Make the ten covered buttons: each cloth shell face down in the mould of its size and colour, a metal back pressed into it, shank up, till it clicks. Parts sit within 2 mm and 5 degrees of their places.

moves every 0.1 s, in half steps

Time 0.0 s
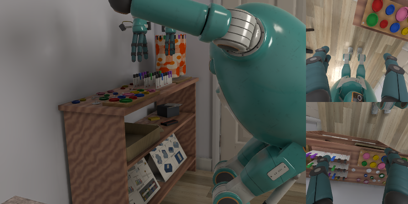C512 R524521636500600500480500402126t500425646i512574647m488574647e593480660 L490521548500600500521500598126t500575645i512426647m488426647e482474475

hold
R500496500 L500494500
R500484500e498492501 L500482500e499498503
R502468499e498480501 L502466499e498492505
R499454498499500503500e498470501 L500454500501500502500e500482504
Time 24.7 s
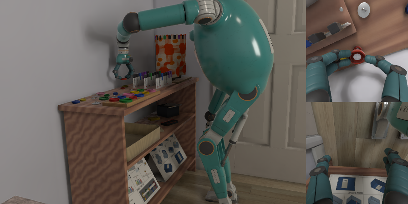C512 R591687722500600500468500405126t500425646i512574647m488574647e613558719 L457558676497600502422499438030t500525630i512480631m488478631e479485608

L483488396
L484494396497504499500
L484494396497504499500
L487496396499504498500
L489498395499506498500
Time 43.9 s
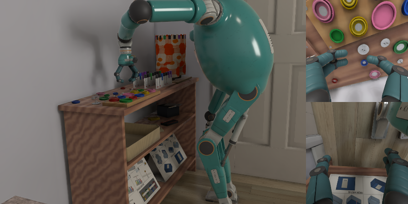C512 R591687722500600500468500405126t500425646i512574647m488574647e613558719 L465556634500600500425500434041t500530630i512472631m488472631e490476565

L457482583
L462490587e463510585
L467496589
L472504591
L479512590
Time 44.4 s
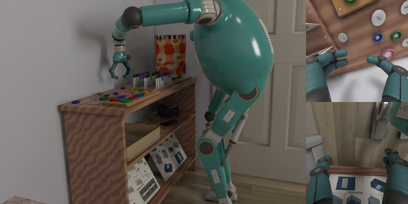C512 R591687722500600500468500405126t500425646i512574647m488574647e613558719 L456555658500600499425500434041t500530630i512472631m488472631e481480587

L486520591
L492526590
L498532580
L503534563
L505532540500502500500
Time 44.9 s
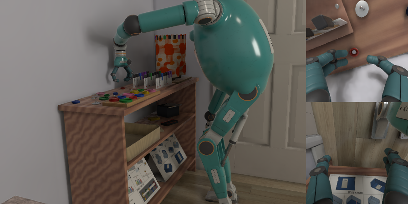C512 R591687722500600500468500405126t500425646i512574647m488574647e613558719 L455563679500600499425499434041t500530630i512472631m488472631e479487610

L503524523
L503514510
L501504502
hold
hold
L500518500501498502500t500495500i500505500m500504500
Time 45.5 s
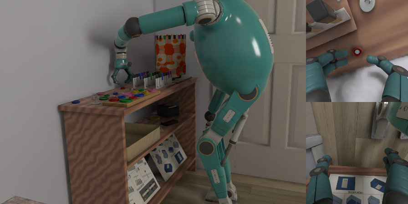C512 R591687722500600500468500405126t500425646i512574647m488574647e613558719 L455566681500600499425499434041t500530630i512472631m488472631e480489614

L499534498t500496499i500502499m500502499
L499532498t500496500i500503500m500503500
L500520500t500499499i500501499m500501499
L500510500t500497499i500502499m500502499
L500504500t500502500i500501500m500501500
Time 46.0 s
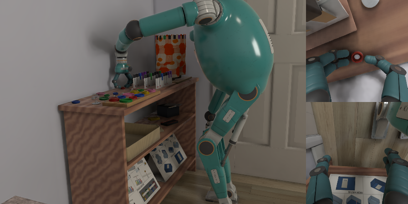C512 R591687722500600500468500405126t500425646i512574647m488574647e613558719 L455572681499600499425499434033t500525629i512475630m488475630e481493614

Lt500499500i500502500m500502500
Lt500500501i500501501m500501501
Lt500498500i500501500m500501500
Lt500494500i500505500m500507500
Lt500490500i500505500m500505500
Lt500496500i500505500m500505500
Lt500498500i500505500m500505500
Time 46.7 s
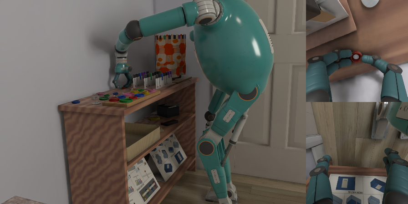C512 R591687722500600500468500405126t500425646i512574647m488574647e613558719 L455572681499600499425499434021t500519630i512481630m488480631e481493614

Lt500504500i500505500m500501500
Lt500501499i500500499m500501499
Lt500498498i500500499m500501498
L500498500i500501499m500502499
L499492498t500497500
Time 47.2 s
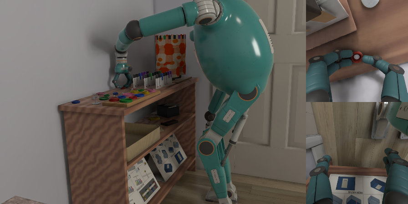C512 R591687722500600500468500405126t500425646i512574647m488574647e613558719 L455572681499600499425499434021t500520629i512483630m488482630e481493614

L499482494t500498500m500503500
L497472472t500497499i500503499m500504499
L494468449
L491470421
L490476402
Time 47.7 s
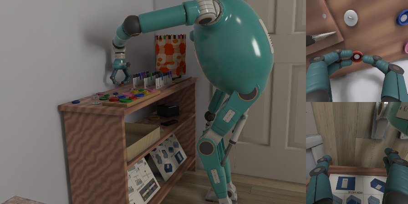C512 R591687722500600500468500405126t500425646i512574647m488574647e613558719 L454565667499600499425499433020t500520629i512483630m488482631e479488603

L492482392
L497488394e515472407
L500490392
L505492392
L509494392
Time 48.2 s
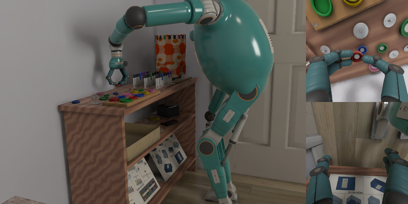C512 R591687722500600500468500405126t500425646i512574647m488574647e613558719 L454561637499600499425499434020t500520629i512483630m488482631e484481576

L511494391
L518496392
L526496392
L532496396
L538498399
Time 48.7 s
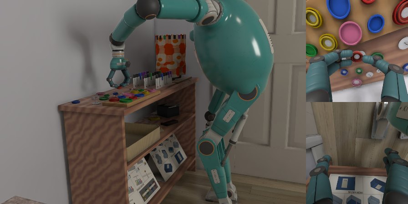C512 R591687722500600500468500405126t500425646i512574647m488574647e613558719 L460560608499600500425499434020t500520629i512483630m488482631e498473553

L547500404
L553500407
L558502421
L556504438
L543508457499500498500
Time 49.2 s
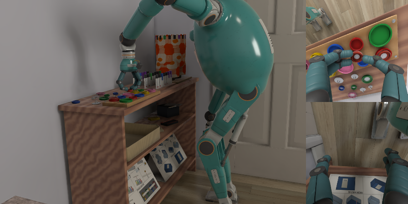C512 R591687722500600500468500405126t500425646i512574647m488574647e613558719 L475561586499600499425499433020t500520629i512483630m488482631e514462540

L528510476
L515506490
hold
hold
hold
L496518502
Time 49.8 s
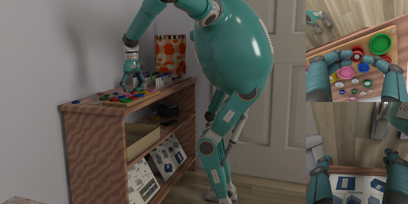C512 R591687722500600500468500405126t500425646i512574647m488574647e613558719 L478562584500600499425499433020t500520629i512483630m488482631e517460538

L495532503
L496530502
L498518501
L500508500
Lt500496498
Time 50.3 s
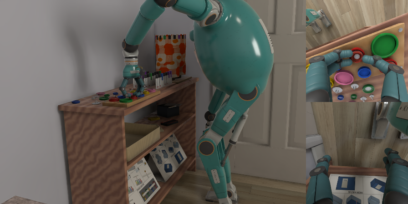C512 R591687722500600500468500405126t500425646i512574647m488574647e613558719 L477567585500600499425499433020t500520629i512483630m488482631e514464539

L500502500
hold
Lt500497499i500503499
L500502500t500499500i500501500m500501500
Lt500501500i500499500m500499500
Lt500503500i500498500m500498500
L500498500t500504500i500496500m500496500
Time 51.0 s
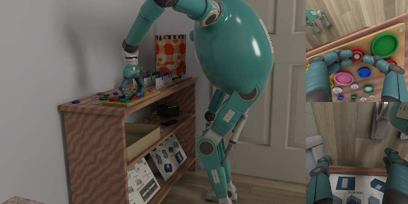C512 R591687722500600500468500405126t500425646i512574647m488574647e613558719 L477568585500600499425499433023t500521629i512482630m488482630e514464539

L497488504t500505500i500495500m500494500
L491478509t500512502i500487500m500487500
L477474525501498502500t500510500e486496512
L462476544501496502500t500507500
L448482561500496500500
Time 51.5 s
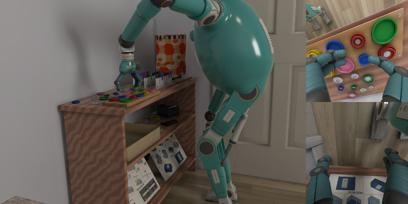C512 R591687722500600500468500405126t500425646i512574647m488574647e613557719 L471562592499600500427499432047t500533629i512469631m488469631e511464541

L441488569500496500500
L437494575500496500500
L437498575501496502500
L437502575501496502500
L436502573501496502500
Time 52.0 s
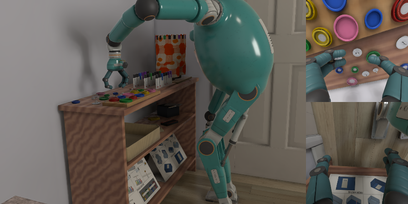C512 R591687722500600500468500405126t500425646i512574647m488574647e613558719 L453561612499600500429499429048t500533629i512468631m488468631e496474555

L436504573501496502500
L437504575501496502500e454524576
L439506574501496502500e457522578
L438508572501496502500e463524582
L445512564
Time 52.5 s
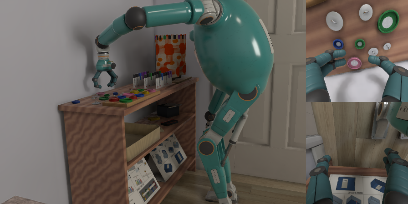C512 R591687722500600500468500405126t500425646i512574647m488574647e613558719 L436563633499600501432500427048t500533629i512468631m488468631e484482576

L451508557501498502500
L466514540
L478512523501498502500
L489508510
hold
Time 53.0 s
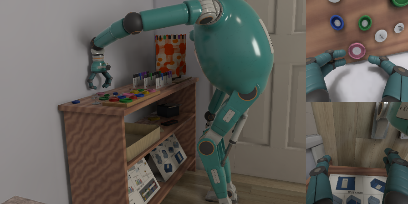C512 R591687722500600500468500405126t500425646i512574647m488574647e612557719 L430566641498600501433500426048t500533629i512468631m488468631e481486589

hold
hold
L502518499
L504536498
L504534498
L500522500
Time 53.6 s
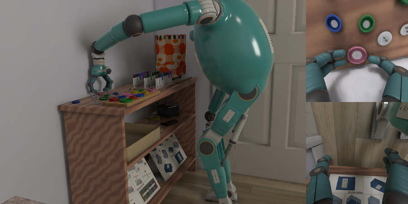C512 R591687722500600500468500405126t500425646i512574647m488574647e612557719 L430571640498600501433500426048t500533629i512468631m488468631e481489590

L500510500
hold
L500500500
hold
Lt500497500i500504500m500504500
Lt500491500i500505500m500505500
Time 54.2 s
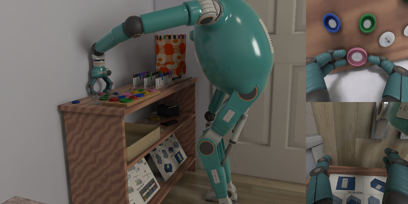C512 R591687722500600500468500405126t500425646i512574647m488574647e612557719 L430572640498600501433500426045t500532629i512470631m488470631e481490590

Lt500491500i500505500m500505500
Lt500494500i500505500m500505500
Lt500500499i500501499m500502499
Lt500498498i500503498m500504498
L500500500t500496498i500504498m500504498
L502492499t500497498i500502499m500503499
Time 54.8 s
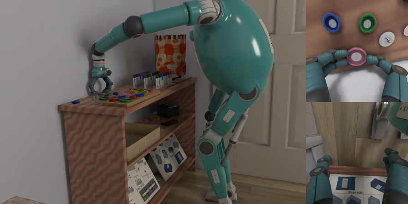C512 R591687722500600500468500405126t500425646i512574647m488574647e612557719 L430572640498600501433500426040t500529630i512472630m488472631e481490590

L505482497500502500500t500496498i500503499
L515468486500504500500m500504499
L533460472500508500500t500495498i500504499
L554462452500512500500
L571472437499516498500
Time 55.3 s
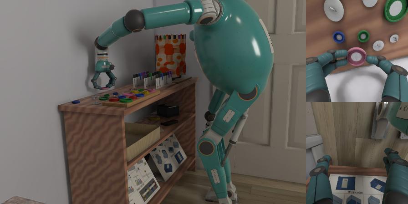C512 R591687722500600500468500405126t500425646i512574647m488574647e612557719 L437564634498600501429499430040t500528629i512472630m488472631e484483578

L579480430499518498500
L581488429498518496500
L581492429498518496500
L581494429499518498500e549460430
L573498437499516498500
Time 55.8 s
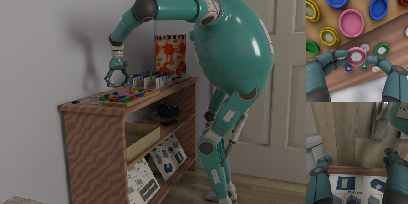C512 R591687722500600500468500405126t500425646i512574647m488574647e613558719 L459560614499600500418499443040t500528629i512472630m488472631e496474555

L563502447499514498500
L543508462499510498500
L527512475499506498500
L512508489499504498500
hold
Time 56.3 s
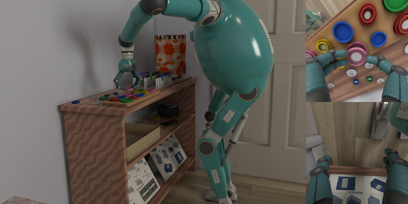C512 R591687722500600500468500405126t500425646i512574647m488574647e613558719 L470562605499600500413499451040t500528629i512472630m488472631e503470548

L500500500
hold
L500502500
L499516498
L496530497
L497526499
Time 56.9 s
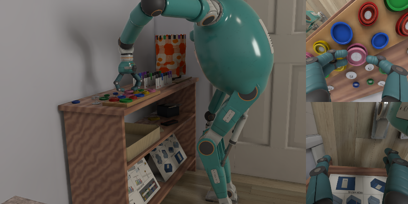C512 R591687722500600500468500405126t500425646i512574647m488574647e613558719 L470565605500600499413500451040t500528629i512472630m488472631e502471548

L500516500m500505498
L500508500
hold
hold
L500502500t500496499i500503499m500504499
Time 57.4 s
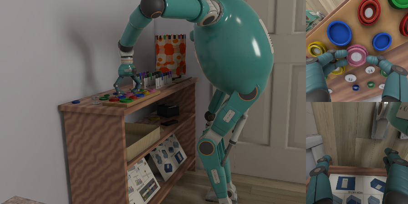C512 R591687722500600500468500405126t500425646i512574647m488574647e613558719 L470568605500600499413500451040t500528629i512472630m488472630e502473549

Lt500499500i500501500m500501500
L500500500t500501500i500499500m500499500
L500498500t500502500i500497500m500498500
L498488501t500504500i500496500m500496501
L495478507
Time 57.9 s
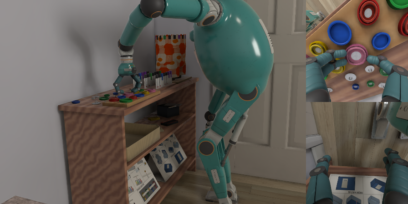C512 R591687722500600500468500405126t500425646i512574647m488574647e613558719 L469566605500600499413499451045t500531629i512470630m488469631e502472549

L484472526500504500500m500498500
L474472545500510500500
L461482563500512500500
L454492576500514500500e451522561
L452502581500514500500e449524571
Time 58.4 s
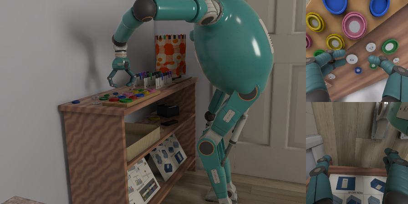C512 R591687722500600500468500405126t500425646i512574647m488574647e613558719 L460561621500600500408500460048t500533630i512468630m488468631e494475558

L452508581500514500500
L459514573500512500500
L462512562500512500500
L475514542500508500500
L486516525501504502500
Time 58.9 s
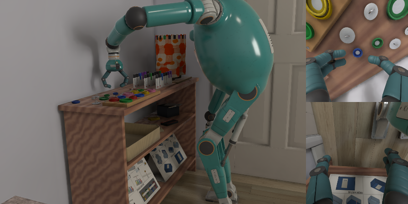C512 R591687722500600500468500405126t500425646i512574647m488574647e612557719 L451565637501600499405501469048t500533630i512468630m488468631e485482575

L493510508
L498504501
hold
hold
L502518499t500496500i500505500m500505500
L502536499498500501500
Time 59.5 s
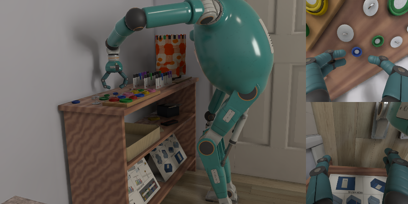C512 R591687722500600500468500405126t500425646i512574647m488574647e612557719 L450567638500600500405500469047t500532630i512469630m488469631e484484577

L500536500i500505500m500505500
L501522502t500495500i500505500m500505500
L501510502t500495500i500504500m500504500
Lt500498500i500500501m500501500
Lt500499499i500501499m500501499
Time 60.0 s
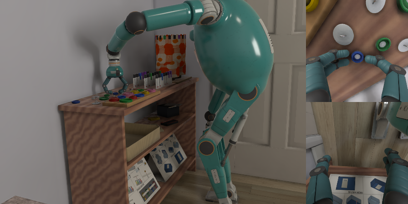C512 R591687722500600500468500405126t500425646i512574647m488574647e612557719 L450572638500600499405499469033t500526629i512475630m488476630e484487578

Lt500499500i500501500m500501500
Lt500500499
Lt500498500i500503500m500503500
Lt500490500i500510500m500510500
Lt500499500i500501500m500501500
Lt500497499i500502499m500502499
Lt500503500i500505500m500501500
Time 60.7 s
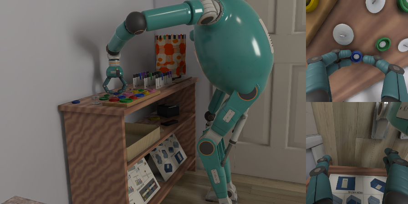C512 R591687722500600500468500405126t500425646i512574647m488574647e612557719 L450572638500600499405499469024t500521629i512480630m488480630e484487578

Lt500501500i500502500
Lt500499501i500502501
Lt500495500i500503500m500505500
hold
Lt500499500i500501500m500501500
Lt500498499i500502499m500502499
Lt500496498i500503498m500503498
Lt500495497i500504497m500504497
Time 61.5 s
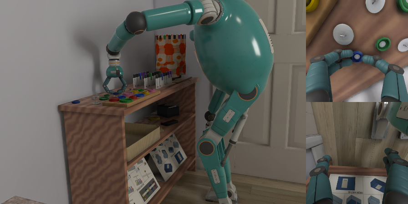C512 R591687722500600500468500405126t500425646i512574647m488574647e612557719 L450572638500600499405499469020t500520630i512484631m488483631e484487578

L499500498
L501494497t500494497i500505497m500505497
L502484495500502500500i500505498m500505498
L505468484
L511458465499504498500
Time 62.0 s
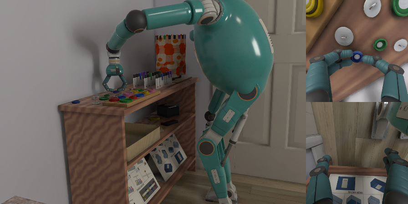C512 R591687722500600500468500405126t500425646i512574647m488574647e612557719 L451569636499600499404499470020t500520630i512483631m488483631e485484576

L517462437499508498500
L522470417502512499500
L527480408502512499500
L529486404500512500500
L527490405500512500500
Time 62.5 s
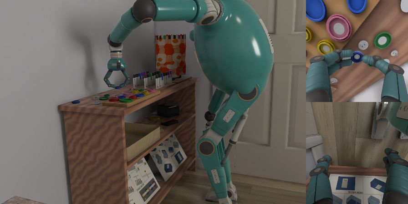C512 R591687722500600500468500405126t500425646i512574647m488574647e612557719 L457561614500600499402500480020t500520630i512483631m488483631e495475557

L526494406499512498500
L524498411499512498500
L521502424499510498500
L515506447500506500500
L509510470500504500500
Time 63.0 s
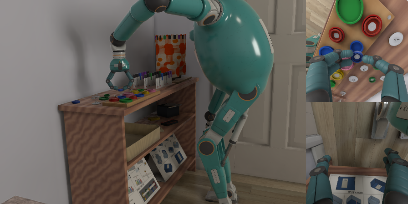C512 R591687722500600500468500405126t500425646i512574647m488574647e612557719 L463561592500600499401500489020t500520630i512483631m488483631e507467544

L504508487
hold
hold
hold
L498518501e490502507
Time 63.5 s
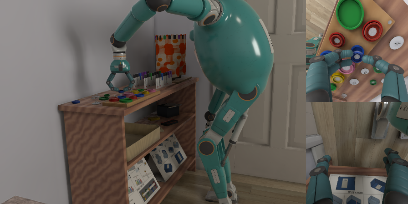C512 R591687722500600500468500405126t500425646i512574647m488574647e612557719 L463562591500600499400500490020t500520630i512483631m488483631e508467544

L498532501
L498528501
L500516500
L500508500
hold
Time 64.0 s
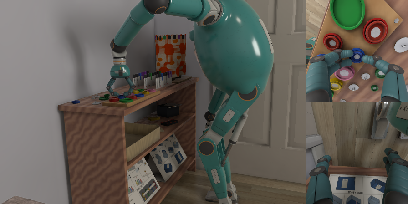C512 R591687722500600500468500405126t500425646i512574647m488574647e612557719 L463568591500600499400500490020t500520629i512483631m488483631e506469545

hold
L500502500t500496498i500504498m500504498
Lt500499499i500501499m500501499
Lt500501500i500499500m500499500
L500498500t500502500i500498500m500498500
L499488503t500504500i500496500m500496500
L494476510500502500500t500505500i500494500m500495500
L481470528500508500500t500503500
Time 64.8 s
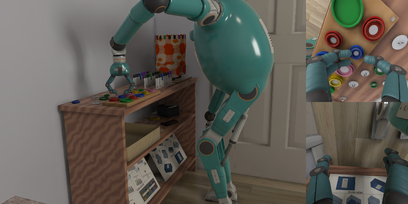C512 R591687722500600500468500405126t500425646i512574647m488574647e612557719 L462564592500600499400500492029t500524629i512479631m488479631e506468545

L467472549500512500500
L454482569500518500500
L447494581500520500500
L446504587500522500500
L446508587500522500500
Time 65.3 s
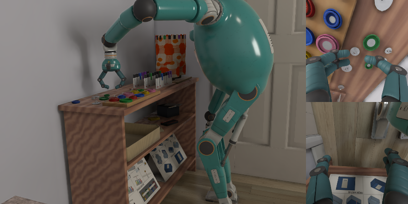C512 R591687722500600500468500405126t500425646i512574647m488574647e612557719 L449562613501600499400501510031t500525629i512477631m488477631e494475558

L450510578501520502500
L457514565499516503500
L469516545498512501500
L482516527500506500500
L492510511501502502500
